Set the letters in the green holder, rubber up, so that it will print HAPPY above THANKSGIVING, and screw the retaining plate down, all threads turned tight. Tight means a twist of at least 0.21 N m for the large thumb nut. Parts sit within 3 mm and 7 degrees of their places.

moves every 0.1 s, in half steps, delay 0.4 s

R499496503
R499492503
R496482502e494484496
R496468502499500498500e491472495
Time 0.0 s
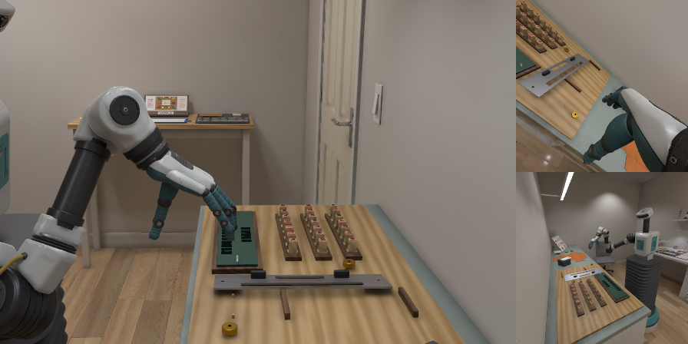C515 R476584464500600500599500515096t515488623i521606624m504606625r487607622l472604602e413601437

R496454502e488460498
R494444502501500497500e492452501
R493428503501500497500e498442501
R492424501500500496500e499440498
R492428501e496440495
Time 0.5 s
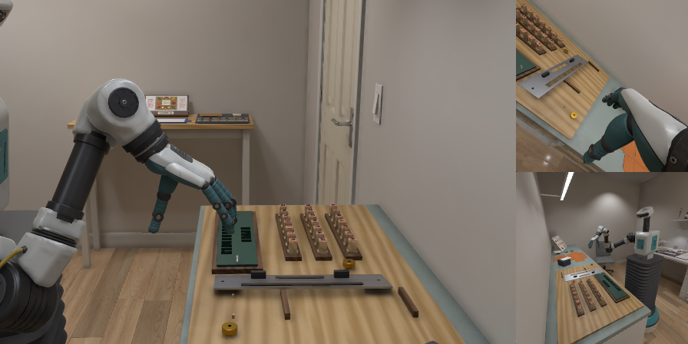C515 R476578464501600500599499515096t515488623i521606624m504606625r487607622l472604602e413596438

R492436501500500496500e491444493
R493442503e491448493
R494440502e491448493
R494434502501500497500e492442492
R494434502e492442490
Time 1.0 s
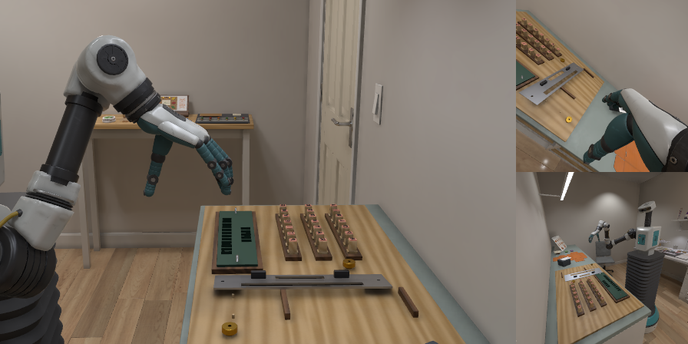C515 R474562464504600501599496515096t515488623i521606624m504606625r487607622l472604602e413583439

R493436503499500498500e492442490
R494438502499500498500e490444491
R494438502e492444492
R497440503499500498500e492446492
R497442503e492446492
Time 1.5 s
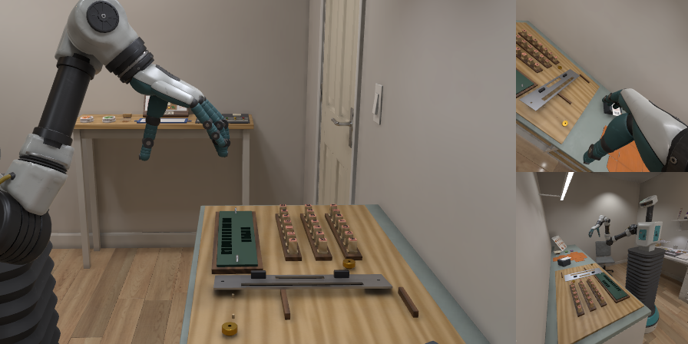C515 R473547464506600502599494515096t515488623i521606624m504606625r487607622l472604602e413570439

R497448503e489448489
R497460503e483456485
R497474503e485470485
Re490488487
hold
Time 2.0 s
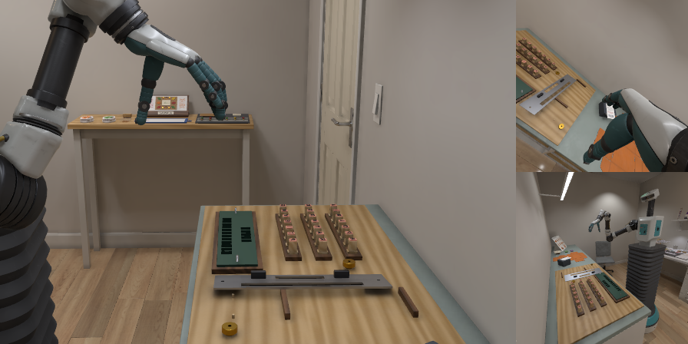C515 R473533463507600502599493516096t515488623i521606624m504606625r487607622l472604602e412557439

hold
hold
hold
hold
B500499503
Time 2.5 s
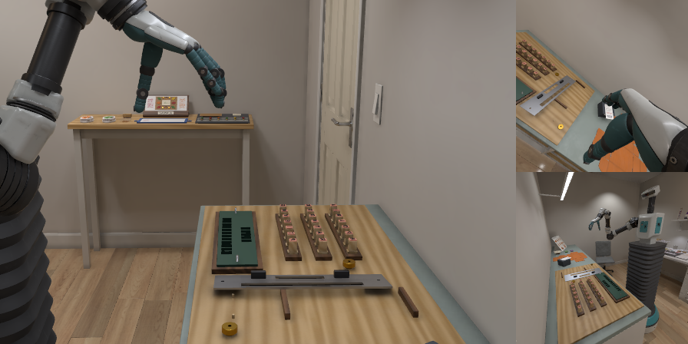C515 R472531463507600502599493515096t515488623i521606624m504606625r487607622l472604602e411553438

B500498509
B501496517
R501496502 B501494526
B502492535
B502490542
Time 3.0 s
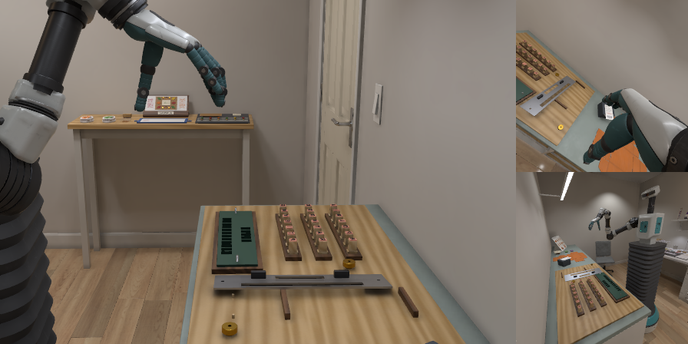C515 R473531464507600502598493516096t515488623i521606624m504606625r487607622l472604602e411553438

B503488549
B503486556
B504485563
B504484568
B504483573
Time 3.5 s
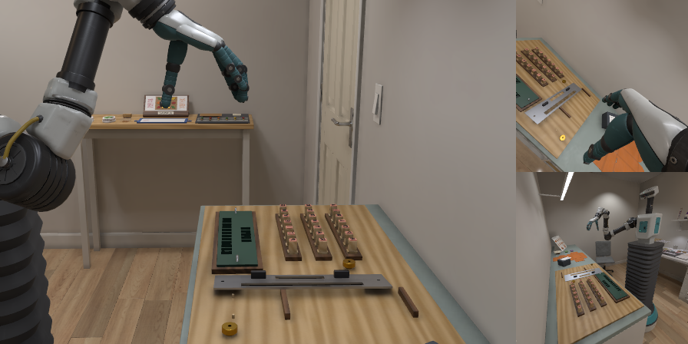C515 R483531478507600503595493530096t515488623i521606624m504606625r487607622l472604602e426553444

B504482577
B505482579
B505481582
B505480583
R498496505502500499500 B505480585
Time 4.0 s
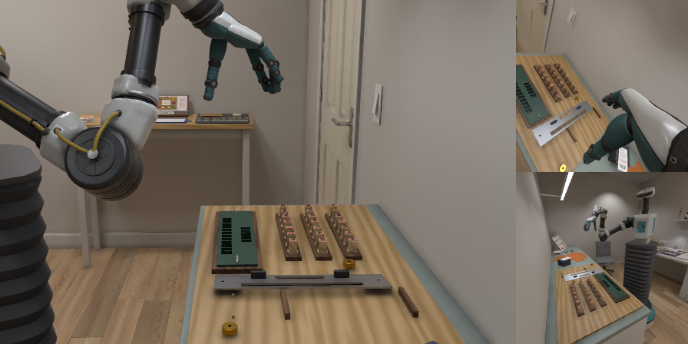C515 R497531506506600504585493553096t515488623i521606624m504606625r487607622l472604602e450553459

B505480584
B505481583
B505481582
B505482577
B504482574
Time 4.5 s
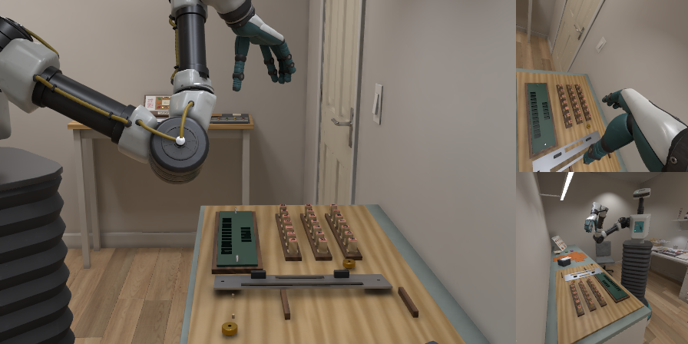C515 R503531543504600506564492576096t515488623i521606624m504606625r487607622l472604602e473553484

B504484570
B504485565
B504486559
B503487553
B502489545
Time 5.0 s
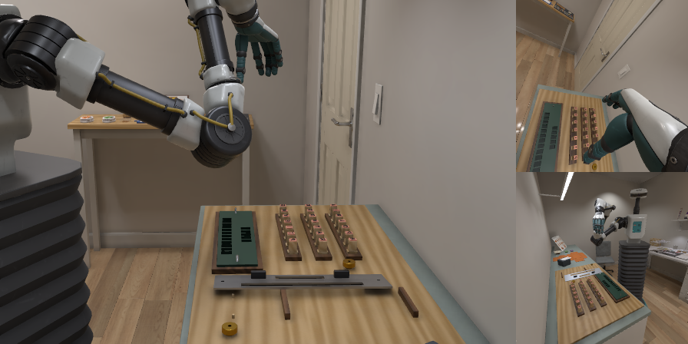C515 R498531578502600507540492591096t515488623i521606624m504606625r487607622l472604602e486553513

B502491537
B501493529
B501495522
B500497513
hold
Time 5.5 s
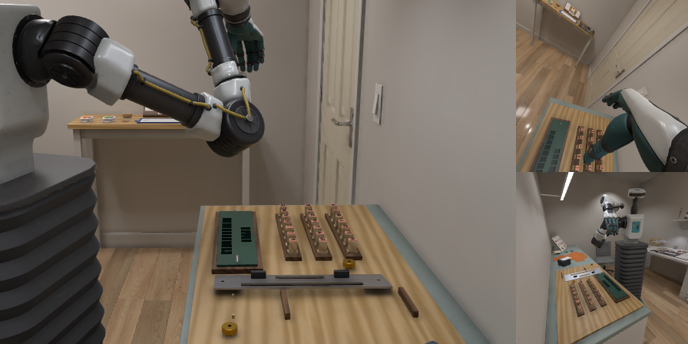C515 R490531600501600508523492597096t515488623i521606624m504606625r487607622l472604602e490553533

hold
B500500500
Rm500498500
Ri498500500m500481499r500489501l500498501
Ri496500500m500456485r500458494l502476507
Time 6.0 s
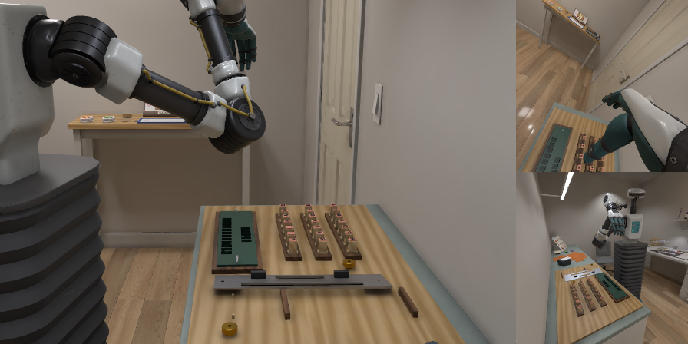C515 R487531604501600508518492598096t515488623i521606624m504606625r487607622l472604602e490553538

Ri495500500m502445462r502437467l506446496
Rm502460457r503451448l507440468
Ri498500500m502484470l505463455
Rm501496488l501490466
Rm500499494l500500486
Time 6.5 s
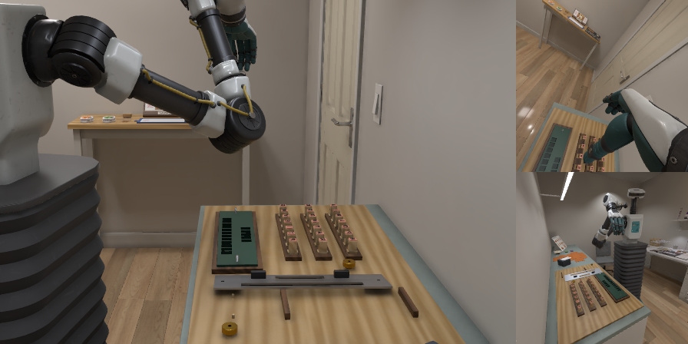C515 R487531604501600508518492598080t515488623i517606624m504560608r488561613l474575609e490553537

Rm500500495r500500495l500501494
R498498501500502500500
R505510502497508503500
R517530504495520509500
R533552506492534512500
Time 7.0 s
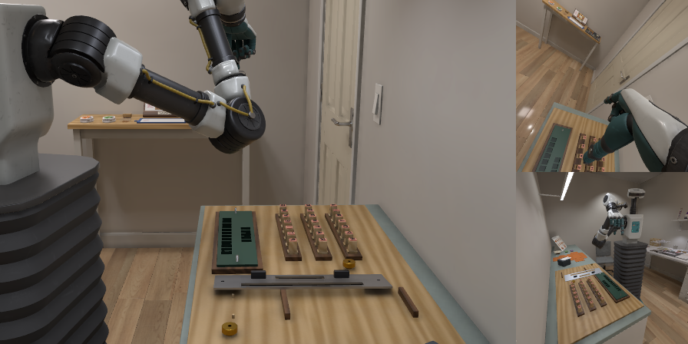C515 R487531604501600508518492598072t515488623i515605624m506543576r490540569l478538562e490553537

R547576504491548515500
R560598499487558516500
R571616488486568514500
R578628474484576509500
R582636457484578502500
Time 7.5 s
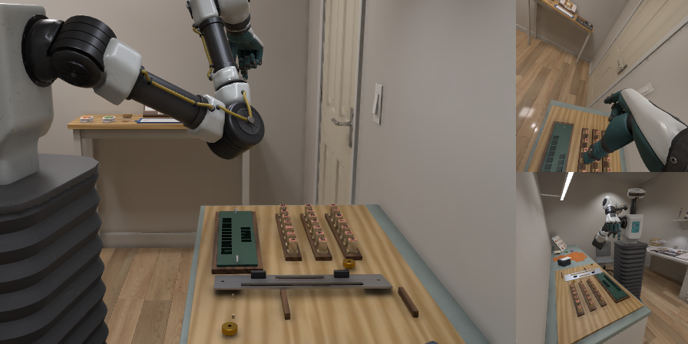C515 R493541605494600504538499592072t515488623i515606624m506544574r490540566l479539560e489557534

R582638442483578496500
R579630430485574489500
R571616425485566485500
R561598423488556481500
R549578430490544480500
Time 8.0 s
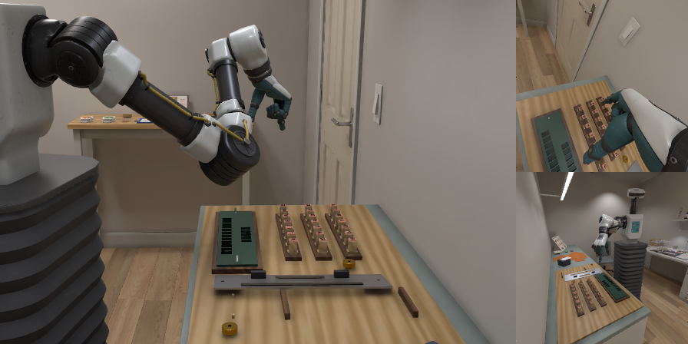C515 R512572597487599497584513552072t515488623i515606624m506544574r490540566l479539560e487568520

R536556442490534482500
R522536460493522488500
R510516478497512493500
R501504493498504496500
hold
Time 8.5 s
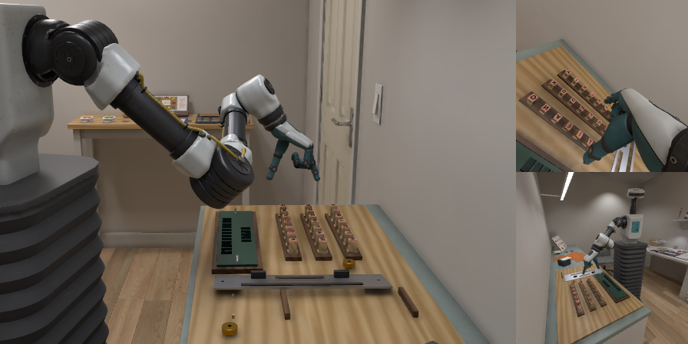C515 R526594581497600492599504512072t515488623i515606624m506544574r490540566l479539560e485572509

hold
hold
hold
hold
R496494502
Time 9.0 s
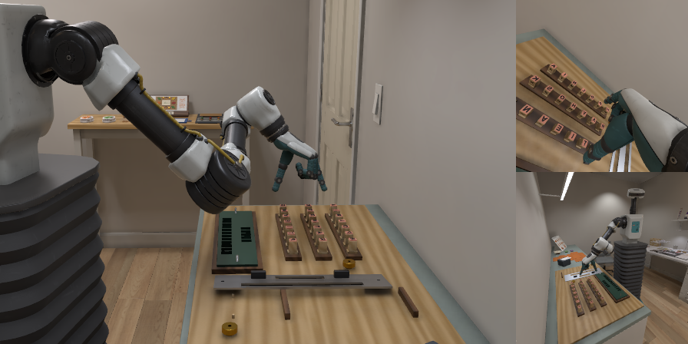C515 R529598577501599490600500504072t515488623i515606624m506544574r490540566l479539560e483574506

hold
hold
R496496500
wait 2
R498504494504500500500t500510502i500490502
R495514487506500500500t500512501i500489501
R489526474513500499500t500514501i500486501
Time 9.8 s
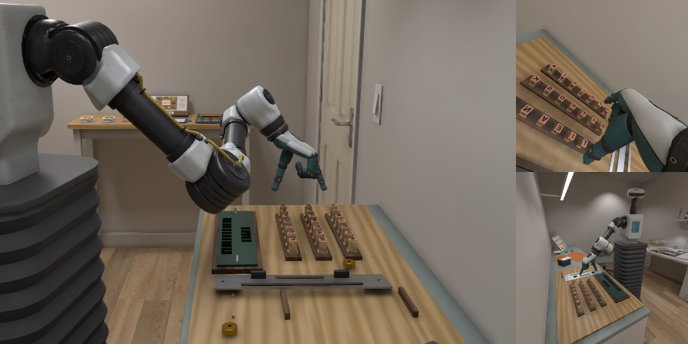C515 R528598577500599490600500504072t515488623i515606624m506544574r490540566l479539560e483574506

R485538465518500501500t500510500i500488500
R482552456522498502500t500511500i500488500
R479562455525498503500t500511500i500489500
R482558466519500503500t500510500i500488500
R486548482512500502500t500510500i500488500
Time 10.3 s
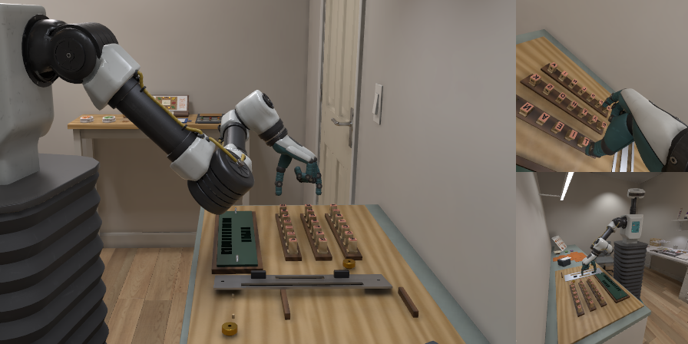C515 R527602574501600495600499504050t515502625i515591625m506544574r490540566l479539560e488569494

R493536494t500509500i500490500
R496524500t500509500
R499512503t500500499i500497499
Rt500505498i500491498m500500499r500501498l500500498
Rt500501500i500499500m500500501r500501500l501500500
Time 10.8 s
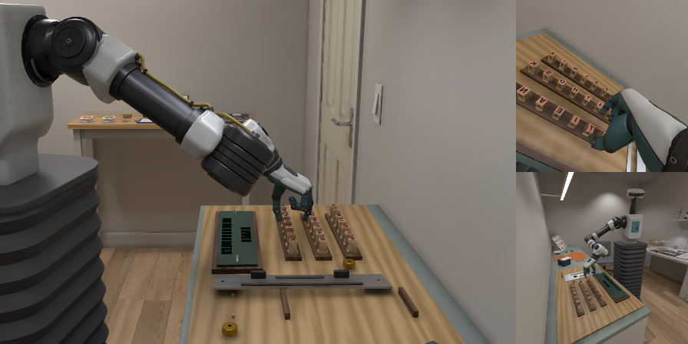C515 R524615567500599510600500505025t515517625i515572626m506544574r490540566l479539560e491560479

Rt500506499i500496499m500500499r500500499l500500499
Rt501509499i501493499m500500497r500500497l500500498
Rt500499500i500501500m500500501r500500501l500500501
Rt500502500i500499500m500500501r500500501l501500500
Rt499497501i499507501m500500502r500500502l500500502
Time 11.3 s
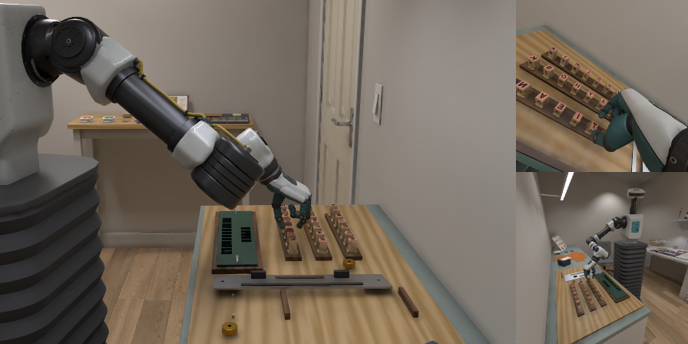C515 R524618567500599510600500505015t515524624i516565625m506544574r490541566l479539559e489563479

hold
R498506501i499504501
R496524502
R496536502
R496534502
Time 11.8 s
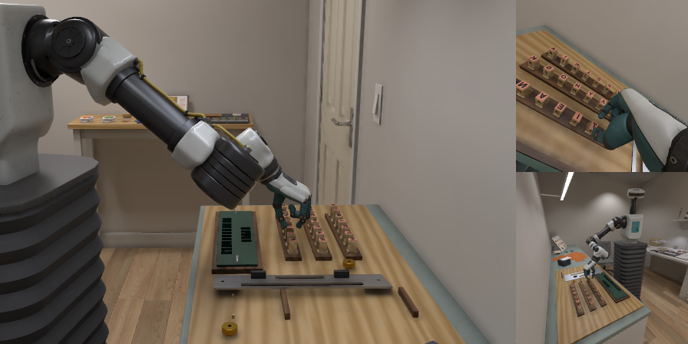C515 R524618567500599510600500505012t515527624i516565625m506544574r490540566l479539559e489563480

R496522502
hold
hold
hold
Rt500505500i500495500
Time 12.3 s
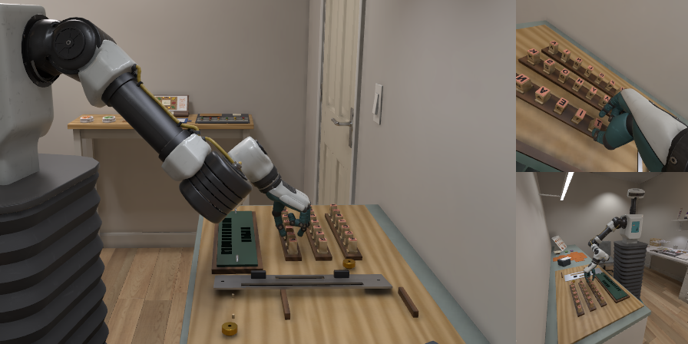C515 R524624567500599510600500505014t515526624i515567625m506543574r490540566l478539560e482571481

hold
Rt500505500i500494500
Rt500504500i501494500
Rt500504500i501494500
Ri501495498l501500499
Rt501508497i501491496m500500497r500500498l501500497
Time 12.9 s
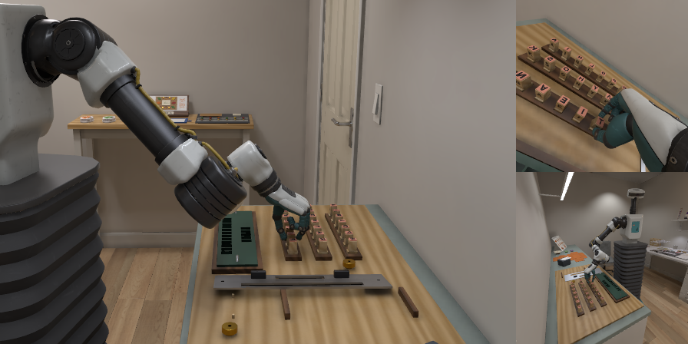C515 R523625567500599510600500505008t515530624i515563626m506543574r490540566l478539560e482571481

Rt502513495i502488495r500500497
R498492501m500500497l501500497
R498480501t501513496m500500497r500500497l501500497
R496460500m500500497r500500497
R488436498m500500497l500500498
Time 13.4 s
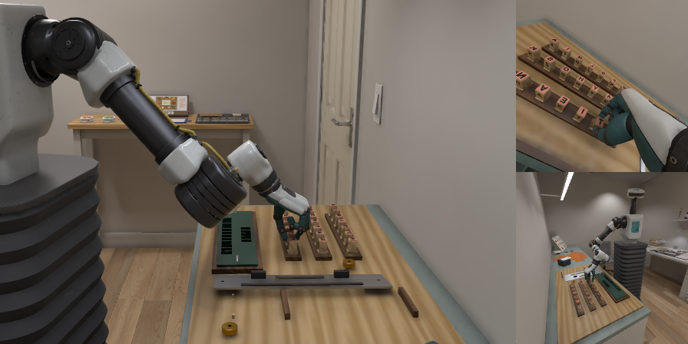C515 R523625567500599510600500505005t515531624i516560625m506544573r490540565l479539558e482571481

R464432491497500503500m500500497r500500497l500500498
R427450481493500505500
R397476471490498506500m500500497r499501497l500501498
R384490466490498506500
R382498467490498506500m500500497
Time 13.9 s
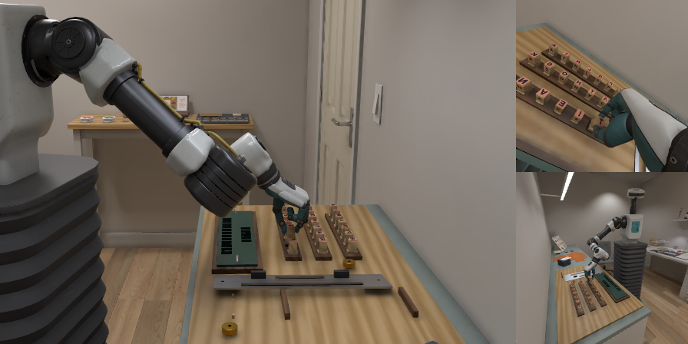C515 R522616566500599511600500505005t515532624i516560625m506544568r491540561l479539554e492558478

R389504468488498507500m500501498r500501499l500501499
R403512475485498511500
R435524484481500512500
R466534492481500512500t502513497r500501499l500501499
R490530498484500509500
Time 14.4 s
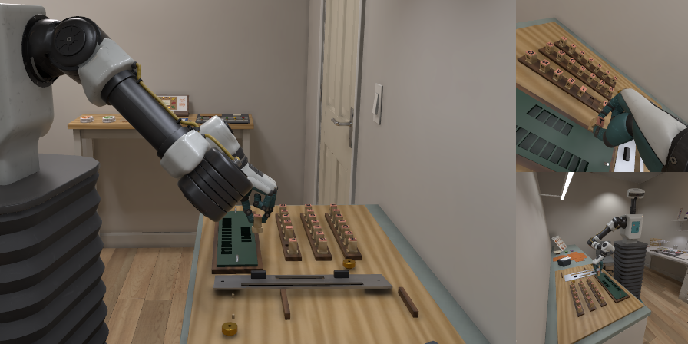C515 R498612558495600503600505506005t515532624i516560625m507544564r490541557l479540552e473577475

R497520499490500506500
R500508500
hold
hold
hold
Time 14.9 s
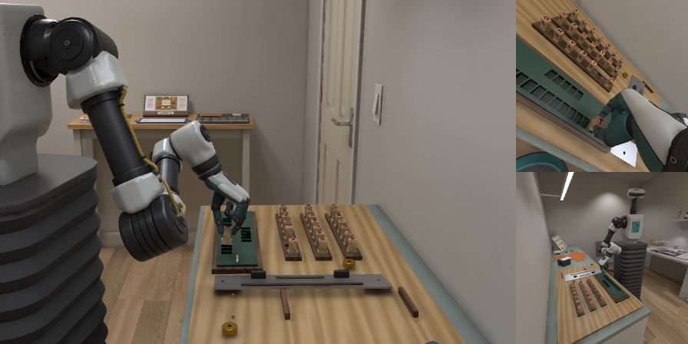C515 R486618554486599490599514505005t515532624i516560625m507545563r490542556l478542551e457588481

hold
hold
hold
R499498503
hold
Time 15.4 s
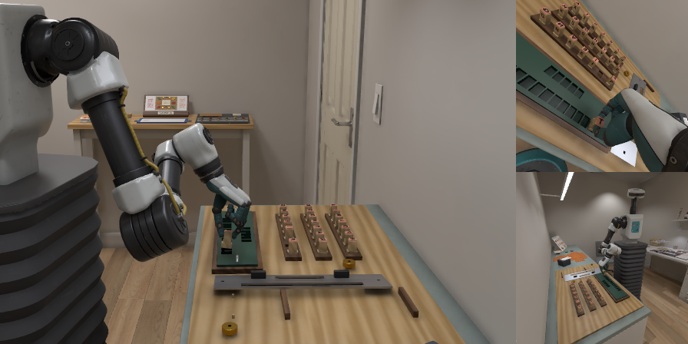C515 R487619554485598489599515505005t515532624i516560625m507545563r490542556l478542551e458588481

hold
R497504497498502501500
R497508493496504502500
R497510493
R498508496
R501506502
R500502504
R501500508
R501500508502500499500
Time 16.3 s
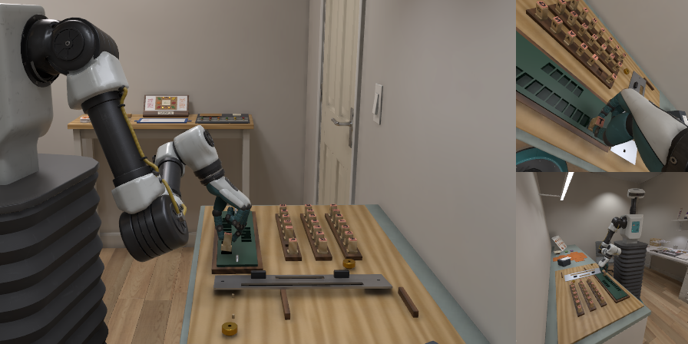C515 R487621553484598488599516503005t515532624i516560625m507545563r490542556l478542551e457588480

R498500501512502493500
R494502492524502486500
R489504485529502481500
R488508486527502482500
R490510491519502488500
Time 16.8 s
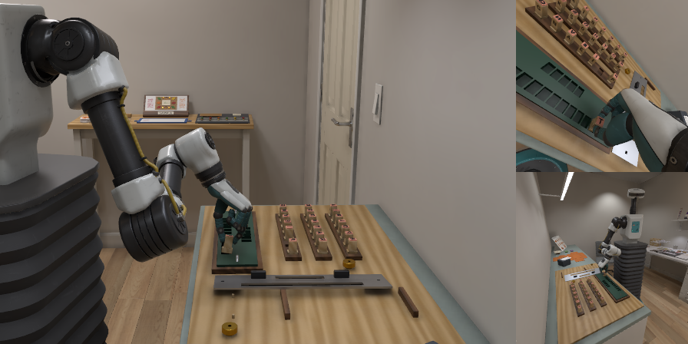C515 R487622553484598488599516503005t515532624i516560625m507545563r490542556l478542551e457588481

R494512496512500493500
R496508502505500496500
R496504502
hold
hold
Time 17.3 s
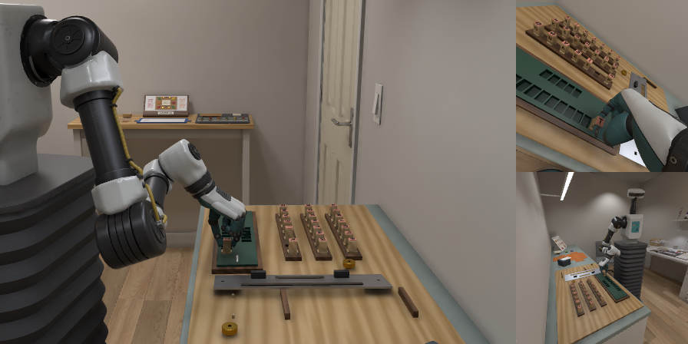C515 R486624551497600508600503503005t516532624i516560625m507545563r490542556l478542551e449586467

R499500503t502510497i501492498r500501500
R499502503t500503499i500497499
R499500503t500499500i500501500r500499500
R499496503t500497500i500503500r500499500
R499486503t500495500i500505500
